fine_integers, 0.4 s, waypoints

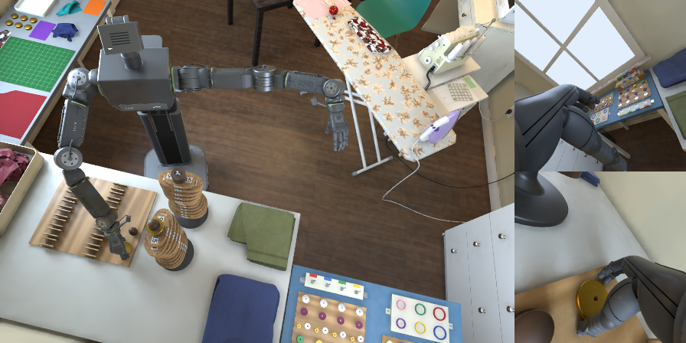R 643 -156 20, 1 0 -100, 98 19 0, 70, tips 13 -2 104, 20 81 105, 5 80 105, -9 33 56, -18 33 50. L 399 756 490, 30 3 -95, -95 -9 -30, 81, tips 13 10 103, 18 -89 104, 3 -90 105, -11 -90 102, -24 -88 86. Base. Camera 999 295 1569, -41 12 -90, 12 99 8
64288,-15633,1967,19916,24205,2,6959,1292,-200,10449,1953,8062,10544,520,7976,10501,-852,3339,5576,-1802,3301,5016,39932,75609,49043,-21404,19573,-3047,8060,1265,1035,10330,1774,-8904,10425,333,-8954,10524,-1054,-9010,10210,-2367,-8788,8574,0,0,0

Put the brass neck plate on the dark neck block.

64178,-15753,1858,19957,24220,-56,6054,1293,300,10449,1953,7662,10544,532,7532,10489,-856,3331,5574,-1779,3311,5015,39966,75602,49042,-21408,19576,-3032,8060,1265,1034,10330,1774,-8904,10425,333,-8954,10524,-1054,-9010,10210,-2367,-8788,8574,5,0,-4
